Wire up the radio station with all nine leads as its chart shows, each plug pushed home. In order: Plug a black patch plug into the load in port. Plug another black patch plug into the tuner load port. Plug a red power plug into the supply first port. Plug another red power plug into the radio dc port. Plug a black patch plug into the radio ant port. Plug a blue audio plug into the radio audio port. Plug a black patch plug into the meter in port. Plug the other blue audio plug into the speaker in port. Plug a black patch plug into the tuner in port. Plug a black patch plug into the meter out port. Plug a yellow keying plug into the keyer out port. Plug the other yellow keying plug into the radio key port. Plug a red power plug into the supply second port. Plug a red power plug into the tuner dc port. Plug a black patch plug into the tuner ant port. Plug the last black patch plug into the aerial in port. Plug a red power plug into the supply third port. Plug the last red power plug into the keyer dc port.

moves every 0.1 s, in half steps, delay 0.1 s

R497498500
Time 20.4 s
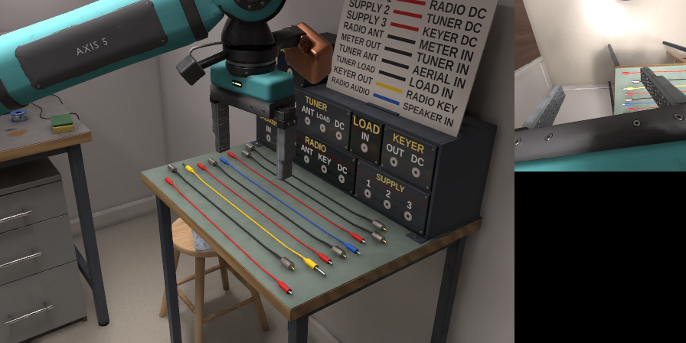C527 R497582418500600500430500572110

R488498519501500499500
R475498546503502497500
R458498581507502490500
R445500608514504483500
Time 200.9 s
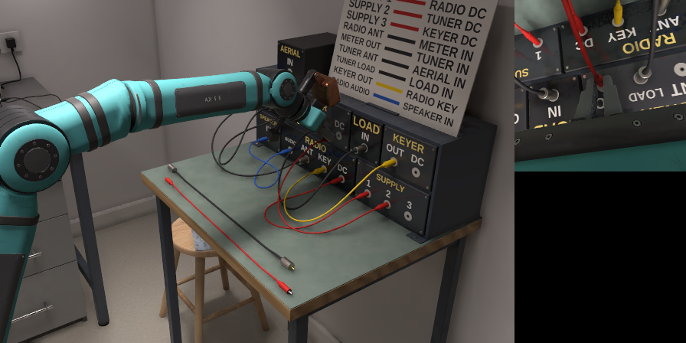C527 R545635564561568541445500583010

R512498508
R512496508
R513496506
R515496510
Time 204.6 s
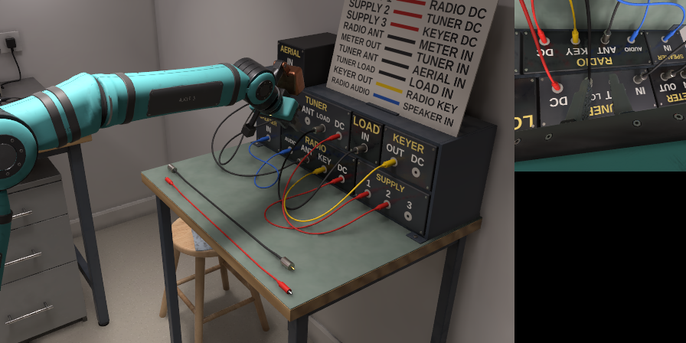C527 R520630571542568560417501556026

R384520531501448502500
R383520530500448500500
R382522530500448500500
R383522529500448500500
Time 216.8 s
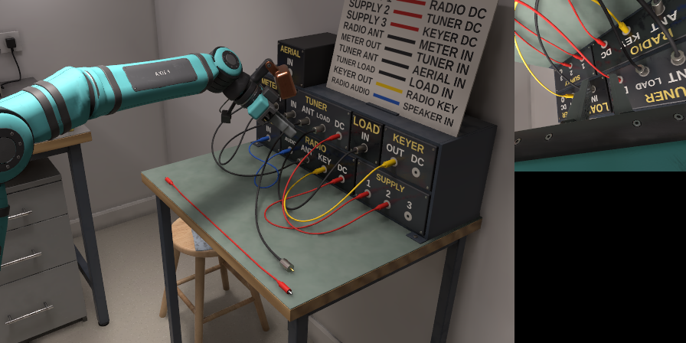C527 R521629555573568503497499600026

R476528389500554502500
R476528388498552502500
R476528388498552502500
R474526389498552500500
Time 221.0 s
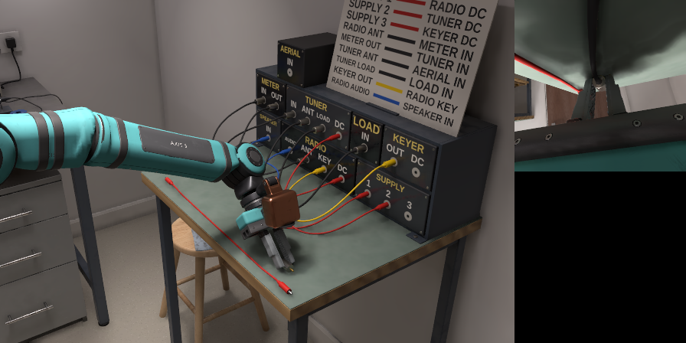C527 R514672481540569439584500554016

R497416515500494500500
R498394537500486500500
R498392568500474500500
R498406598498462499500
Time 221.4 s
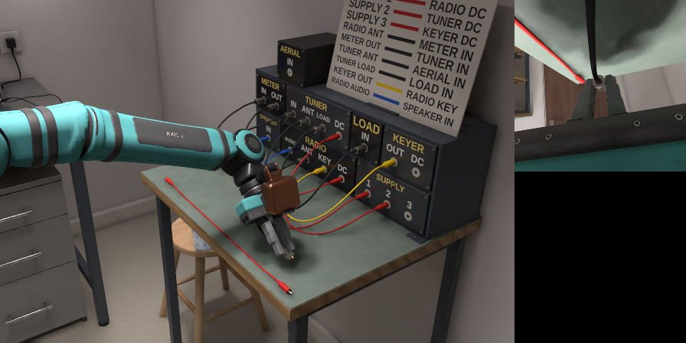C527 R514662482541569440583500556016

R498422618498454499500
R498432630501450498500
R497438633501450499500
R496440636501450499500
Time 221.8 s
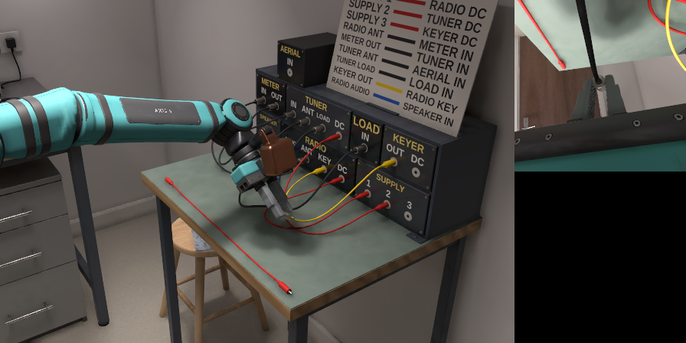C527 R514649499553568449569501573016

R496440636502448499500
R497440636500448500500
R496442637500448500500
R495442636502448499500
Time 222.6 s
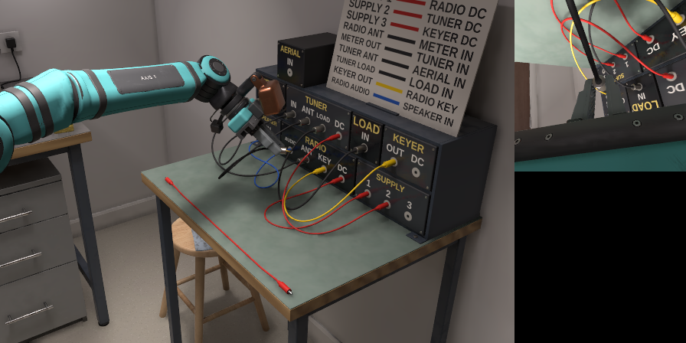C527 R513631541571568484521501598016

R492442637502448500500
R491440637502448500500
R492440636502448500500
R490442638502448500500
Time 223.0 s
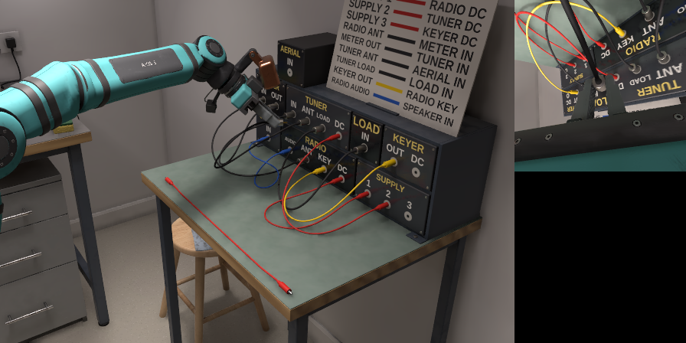C527 R512623562573568504494501600016

R491442636502448500500
R490442637502448500500
R497444634502450501500
R505450633503452499500
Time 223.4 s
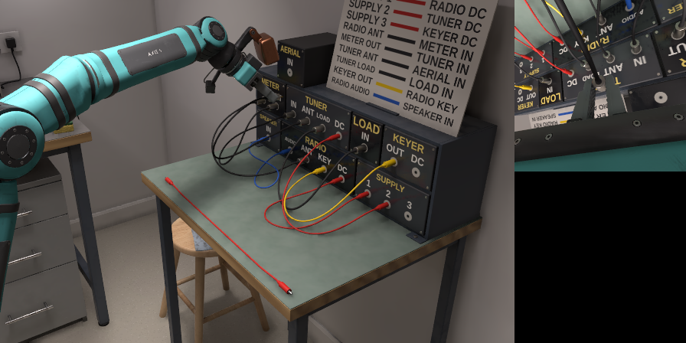C527 R510614584569569523468501595016

R519462616503460499500
R530478593503472499500
R532490562
R524496534500492500500
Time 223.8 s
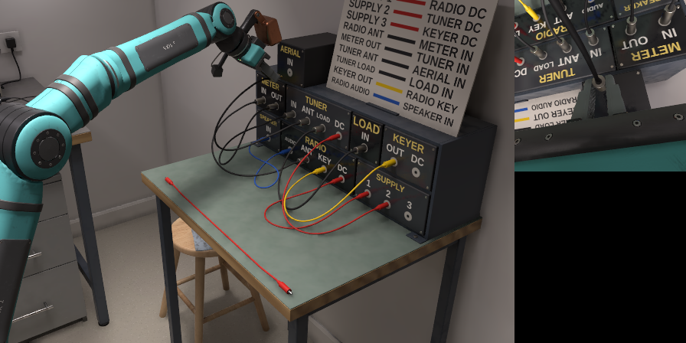C527 R512608603562569538448500585016

hold
hold
hold
hold
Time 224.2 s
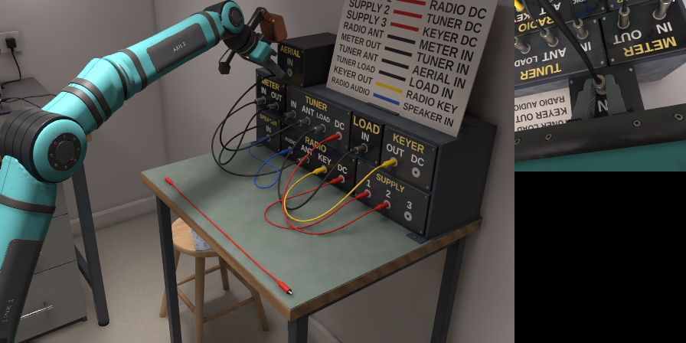C527 R515607607561569540445501583016

hold
hold
R501496496
R502496494
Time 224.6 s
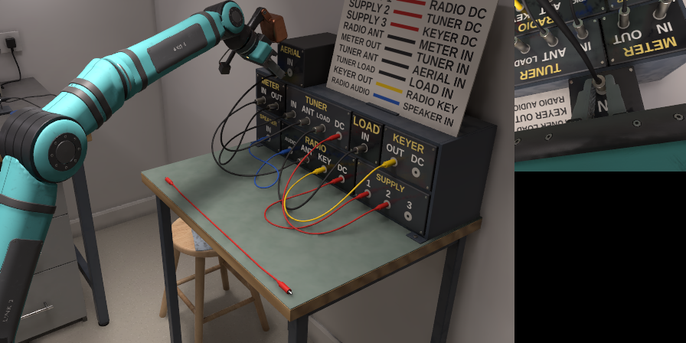C527 R515608607561569540445501583016

hold
hold
hold
hold
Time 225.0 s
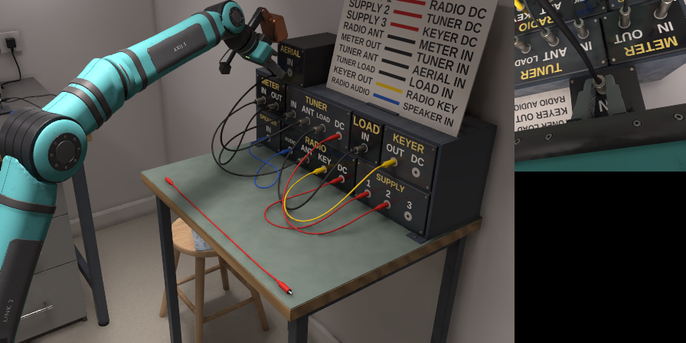C527 R515607607561569540445501583016

hold
R503498499503500499500
R508498503
R511498505
R513498506
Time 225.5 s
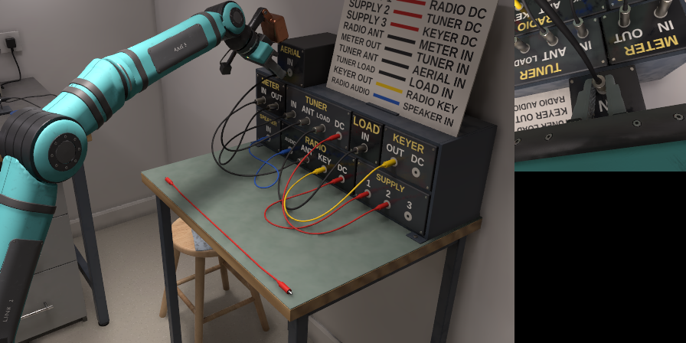C527 R516608607561568541445500583016

R514498507
R516498506
R516498508
R518500509
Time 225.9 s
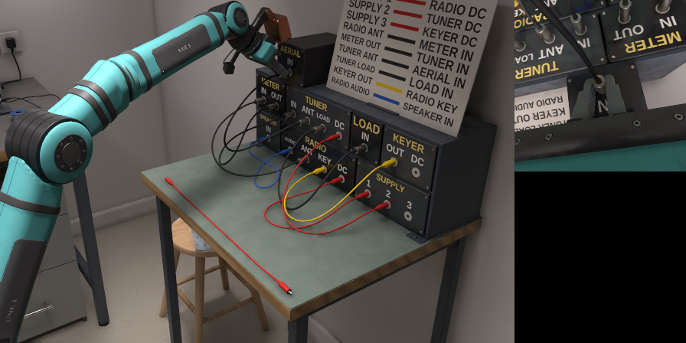C527 R518608609561568541445500583016

R519500511
R521500512
R519500511
hold
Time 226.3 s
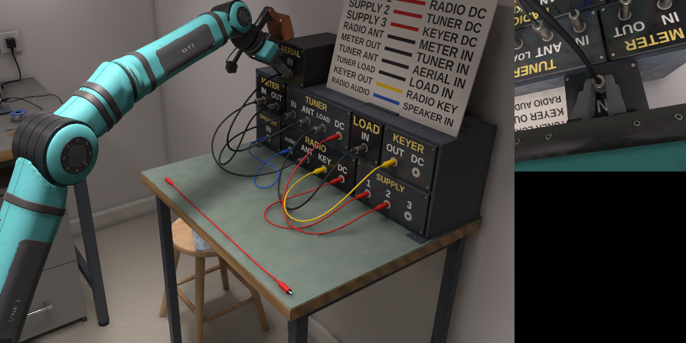C527 R519608610560569540445500583016

R508500503
R503498499
R501498498
hold
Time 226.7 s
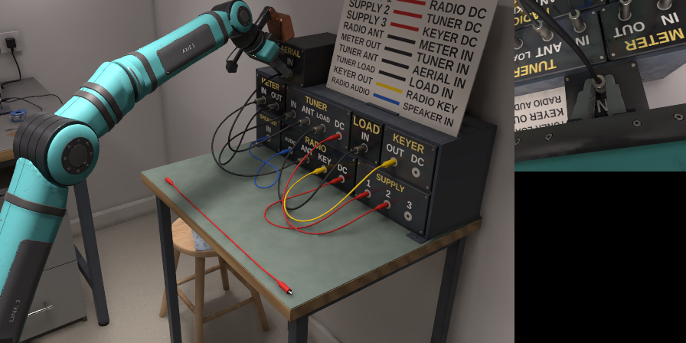C527 R519608610560569540444500583016

hold
hold
R499496497500500500500
hold
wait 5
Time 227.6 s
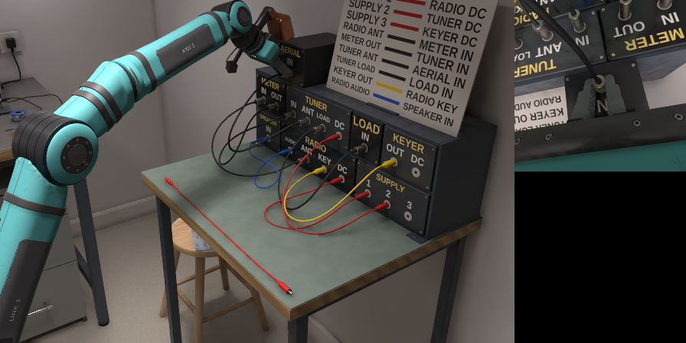C527 R519608610560569540444500583016

hold
R498496496500500500510
hold
hold
hold
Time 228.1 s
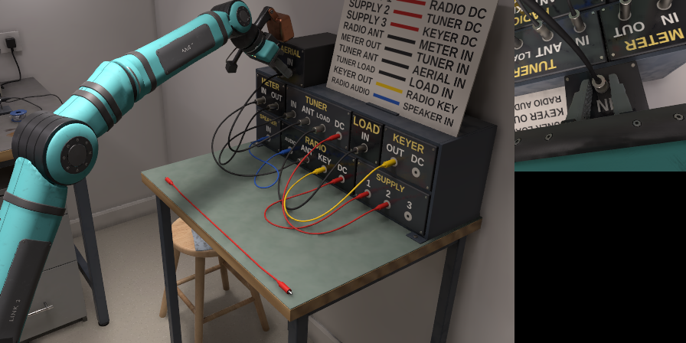C527 R519607610560569540444500583026

hold
R493484488501502498500
R481462471501504498500
R474452437501514498500
R474458401501526498500
R482486372500538500500
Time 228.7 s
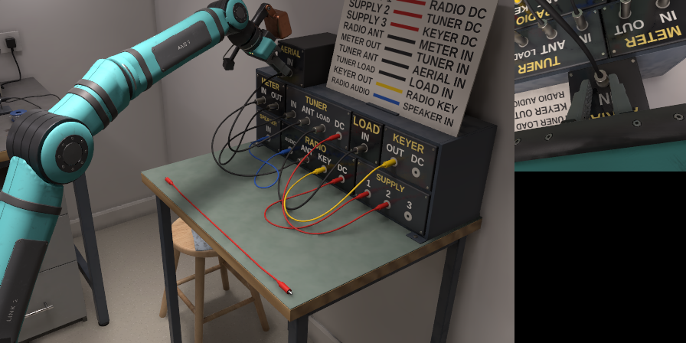C527 R517604606562568539446500584026

R490516359500544500500
R496538353500548500500
R496550353500548500500
R495556353500550500500
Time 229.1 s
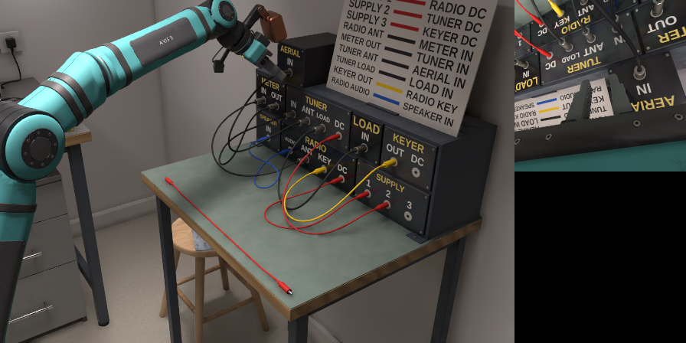C527 R515604587568568526465500594026

R495558352500550500500
R494558353500550500500
R494558353500548500500
R492558353498548502500
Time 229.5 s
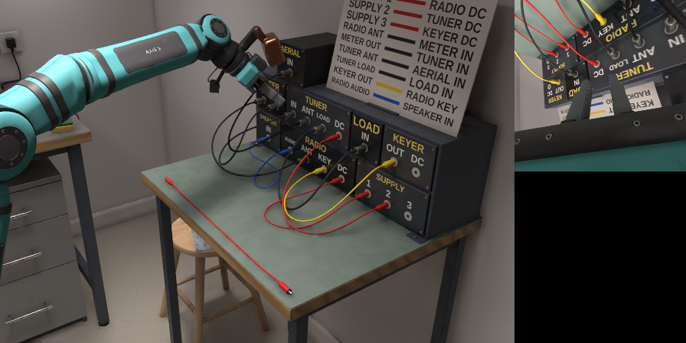C527 R514613564573568508490499600026

R493558354498548502500
R492560354498550502500
R491560354498550500500
R491560352498550500500
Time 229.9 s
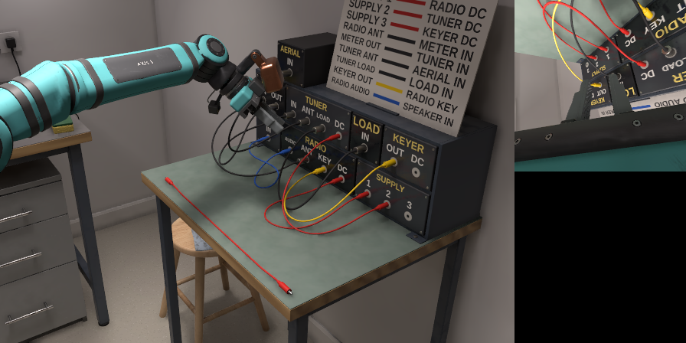C527 R513622542572568489515499599026

R490558353498550500500
R488558353500550500500
R488558355500550500500
R487560357500548500500
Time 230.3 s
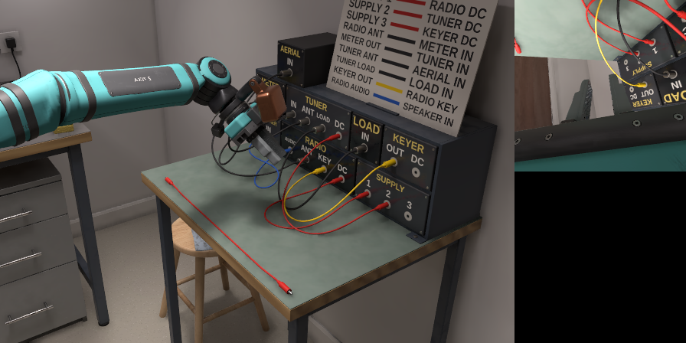C527 R512631520567568471540499591026

R488560355499550503500
R487560356499548503500
R487560355499550503500
R486562360498548501500
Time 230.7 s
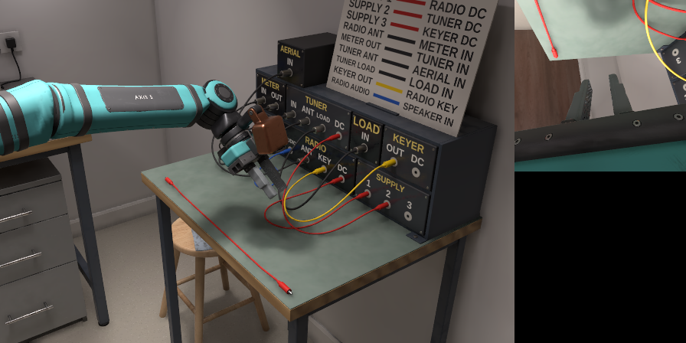C527 R510641498558568455562499578026

R487564366499546501500
R488566386499540501500
R491568413499532502500
R493556444
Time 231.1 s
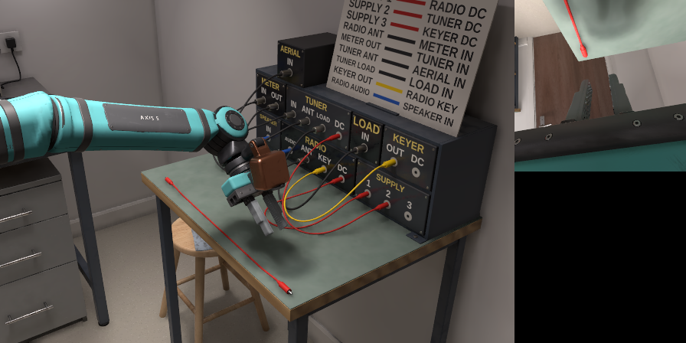C527 R509651477545569443579499561026

hold
R496516488500504500500
hold
hold
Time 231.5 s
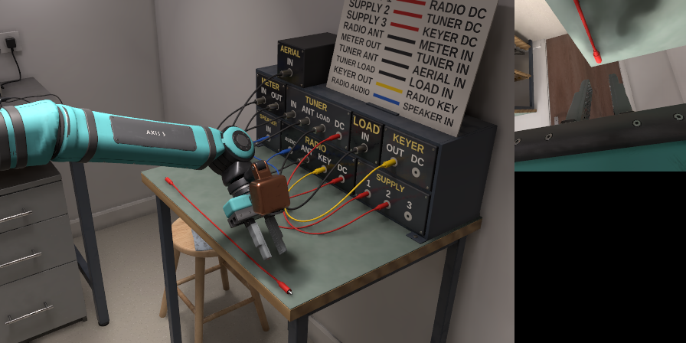C527 R508658470539568439584500554026

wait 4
R497496501
hold
hold
R497498501
hold
hold
hold
R511512483500500500495
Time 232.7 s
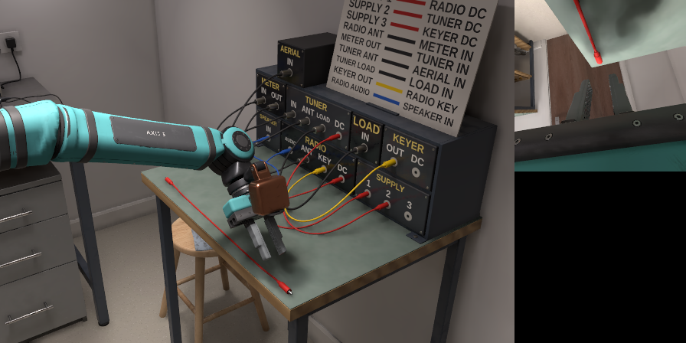C527 R508658470539569439584500554026

R521530466
R526552460
R522564462
R514562474
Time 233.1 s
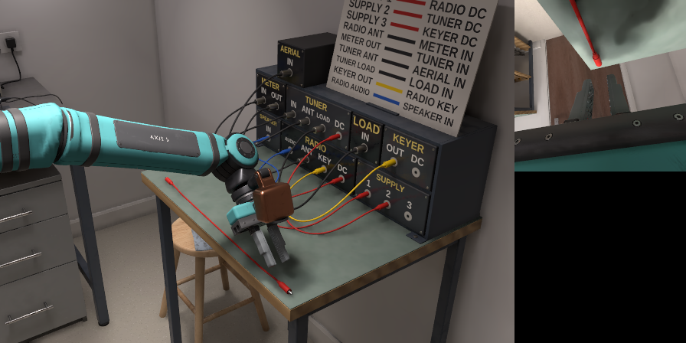C527 R510662467539569439584500554021

R509550482
R502532489
hold
hold
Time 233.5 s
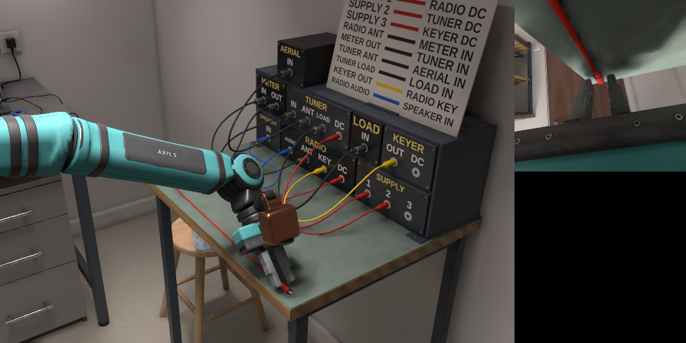C527 R512671463539569438584500554021

hold
hold
R498496499500502500479
hold
hold
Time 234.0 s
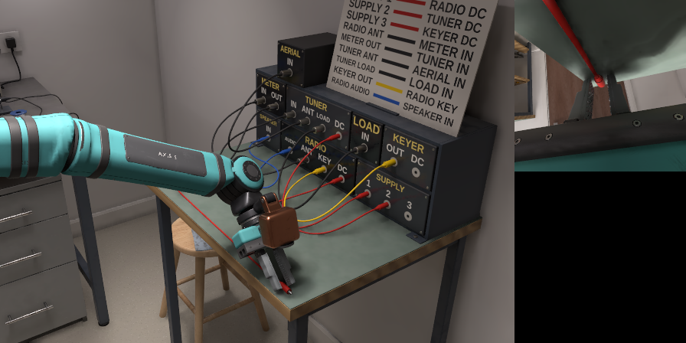C527 R512672463539569439584500554020

hold
R502482501500496500500
R508452505501492498500
R524430515501482498500
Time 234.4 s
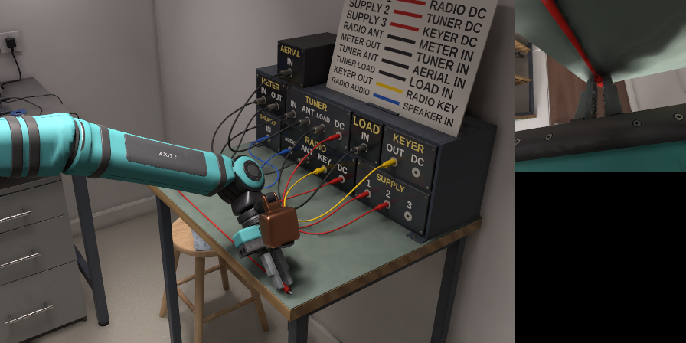C527 R512671463539569438585500553010

R542426527501470498500
R557438536501460498500
R567452544501452498500
R570460544501450498500
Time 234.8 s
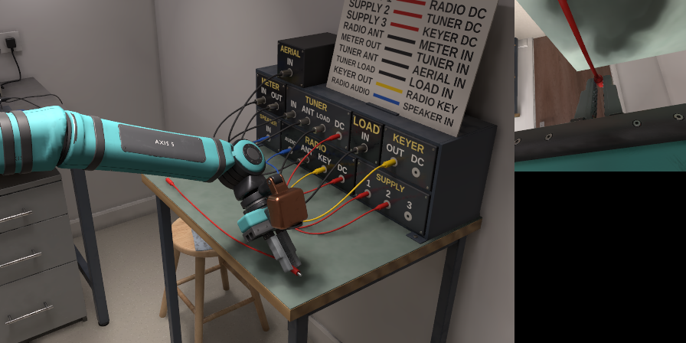C527 R518662467546569444577500563010

R570464546503448497500
R571466546503448497500
R569468547503448497500
R571468548503448498500
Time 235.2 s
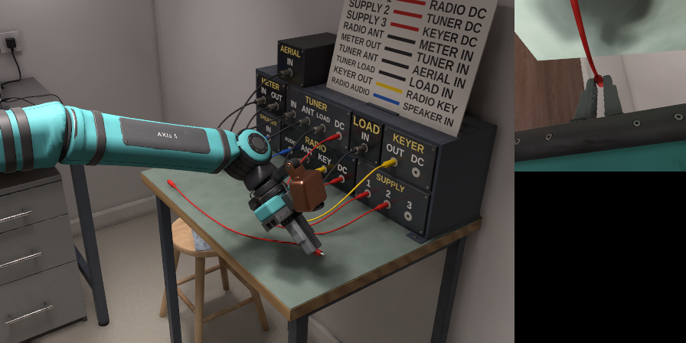C527 R529656474559569459558499582010

R570468549503448498500
R568468548504448498500
R567466549504448498500
R566466549504448499500
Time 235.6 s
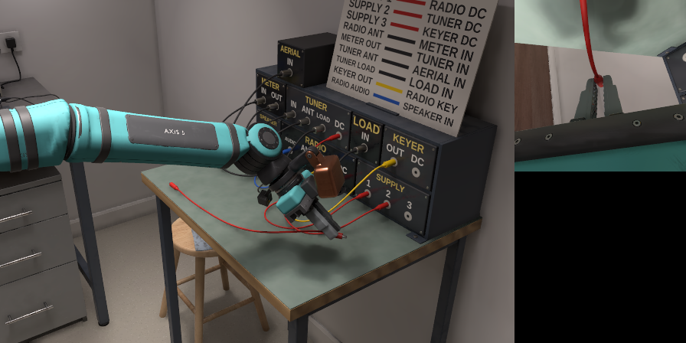C527 R540652481568569477534498594010

R566466550504446499500
R567466547504446497500
R565466548504448497500
R565468548504448498500
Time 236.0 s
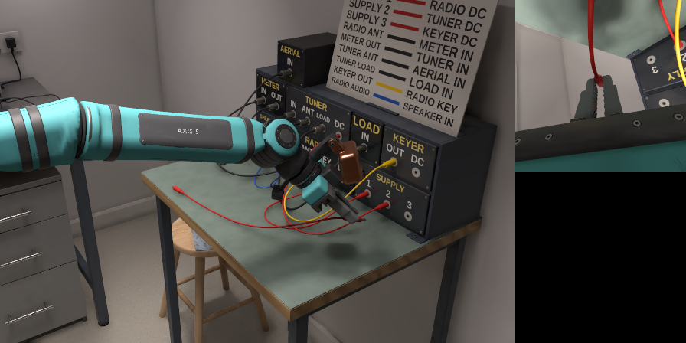C527 R550647489572570498506496600010

R564466548504448498500
R563466549504448498500
R562466547504448499500
R561470548502448498500
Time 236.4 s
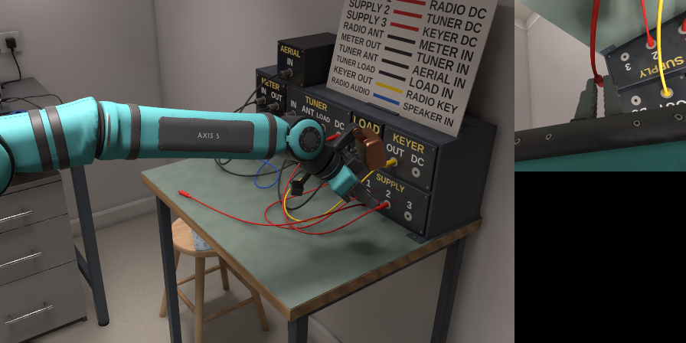C527 R560642496570569519479495598010

R561476549502448499500
R555506548503454499500
R544554544503464497500
R535594536
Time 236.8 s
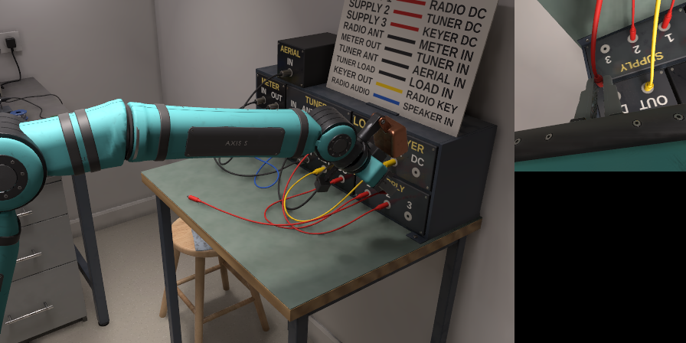C527 R570639504562569537454494588010

R529616533501488498500
R526612530
R525592528
R520564520
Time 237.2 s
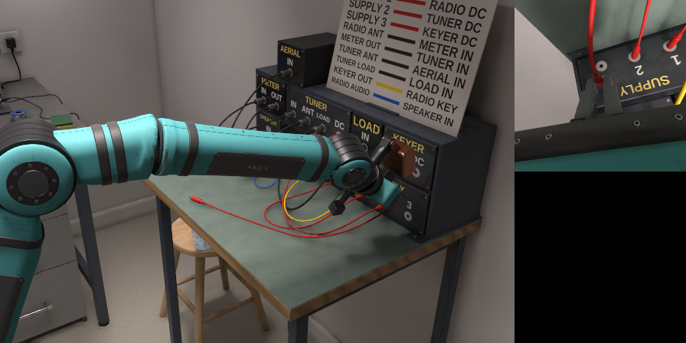C527 R576655509559568544445493583010

hold
hold
R499502502
hold
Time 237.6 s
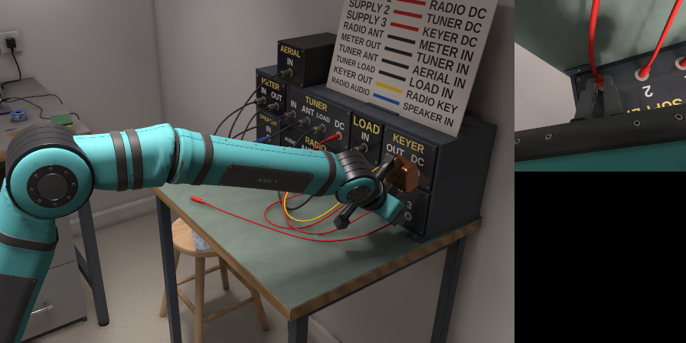C527 R579663512558568544445493583010

hold
hold
R502496504
R506496506
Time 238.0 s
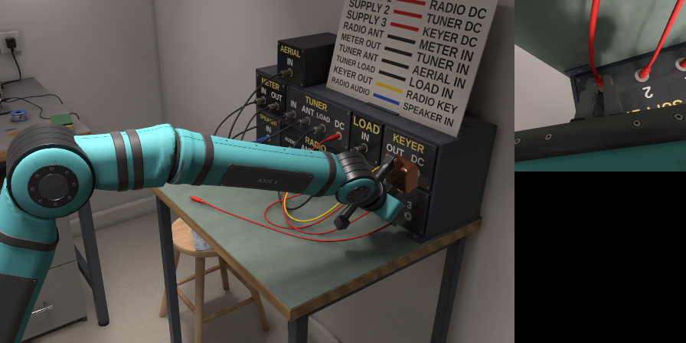C527 R579664512558568544445493583010

R511496509
R511496509501500498500
R511496509
R511496509
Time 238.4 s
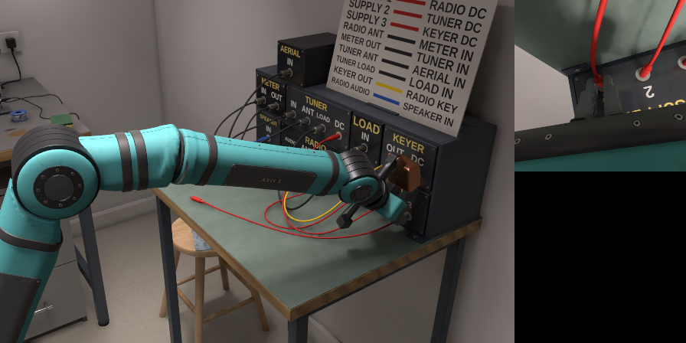C527 R581664513558568544445493583010

R512498511
R513498509
R515498510
R517500511
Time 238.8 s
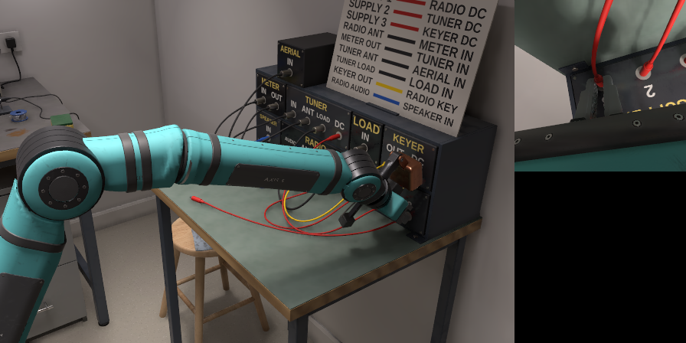C527 R582664514558569544445493583010

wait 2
R505498503
R502496501
R500496500
hold
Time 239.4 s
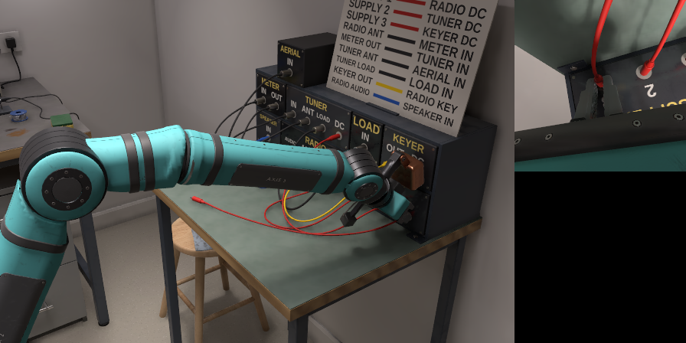C527 R583664515558569544445493583010

hold
hold
R497496501500500500500
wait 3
R497496501500500500510
hold
